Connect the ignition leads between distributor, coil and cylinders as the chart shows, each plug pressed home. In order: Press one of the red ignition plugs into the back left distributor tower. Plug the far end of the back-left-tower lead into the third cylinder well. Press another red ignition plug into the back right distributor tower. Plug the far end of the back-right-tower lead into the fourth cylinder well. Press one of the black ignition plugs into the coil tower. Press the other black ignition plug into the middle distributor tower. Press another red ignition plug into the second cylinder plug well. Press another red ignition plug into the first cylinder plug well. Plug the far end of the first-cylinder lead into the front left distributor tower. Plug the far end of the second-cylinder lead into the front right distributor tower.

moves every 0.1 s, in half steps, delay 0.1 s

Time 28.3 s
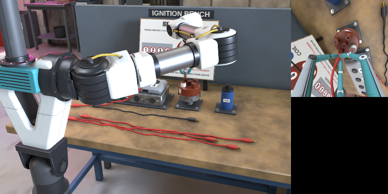C526 R542638591498591542406513469009t500488697i507501695m490510698e551569468

hold
hold
hold
R497510500t500520492i479491491m526480486
R497514500t500522491i476489489m529478484
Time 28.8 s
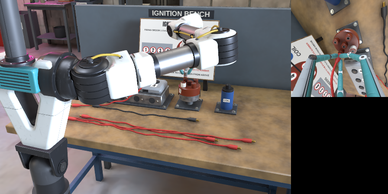C526 R542638591498591542406513469009t500488697i507502696m490510698e551569468

Rt500523491i475489489m529477484
R495508504i480490491m518483490
R495508504t500513496i485494495m511487494
R493510504t500491504i508508506m490499505
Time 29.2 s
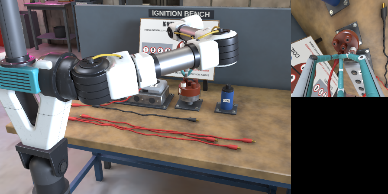C526 R542640590498591542406512470000t500493696i503499694m501506694e551570468

R494512505m493497504
R494510505m494496504
Rm496494502
Rm497494502
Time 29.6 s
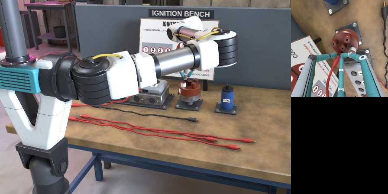C526 R542642590498591542406512469011t500484700i511505700m500508697e551570469

R500496500t500502499i498499499m495495501
R501488502t500513496i484491494m507488496
R500480500t500523491i472485486m519481488
R498476501t500528488i467482482m527477482
